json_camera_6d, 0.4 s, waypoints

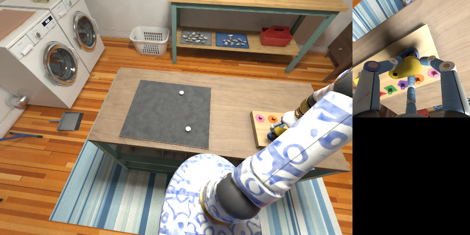R 510 67 738, 0 51 86, -43 -77 46, 43, tips 0 -30 145, 24 14 145, -26 15 146. Base. Camera 777, 0 -52 -85
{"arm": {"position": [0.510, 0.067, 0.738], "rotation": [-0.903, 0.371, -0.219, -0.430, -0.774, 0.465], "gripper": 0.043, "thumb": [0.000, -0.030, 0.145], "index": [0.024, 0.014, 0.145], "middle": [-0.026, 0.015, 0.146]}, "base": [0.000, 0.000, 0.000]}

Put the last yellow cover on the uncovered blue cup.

{"arm": {"position": [0.509, 0.077, 0.753], "rotation": [-0.895, 0.384, -0.227, -0.446, -0.767, 0.461], "gripper": 0.028, "thumb": [0.000, -0.008, 0.135], "index": [-0.003, -0.001, 0.131], "middle": [0.003, -0.004, 0.129]}, "base": [0.000, 0.000, 0.000]}
